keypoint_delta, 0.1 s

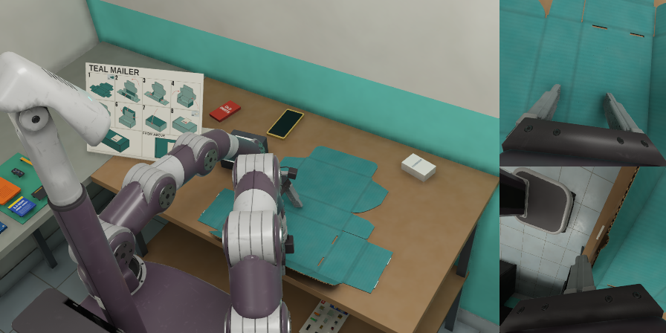R -62 1264 937, 3 100 -6, 5 6 100, 0. L -28 1291 1154, 40 88 -25, -54 0 -84, 80. Base. Camera 1311, -8 69 72, 99 11 0

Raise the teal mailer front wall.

R526485516468499510473498510 L500511496493499495501501500 B500500500
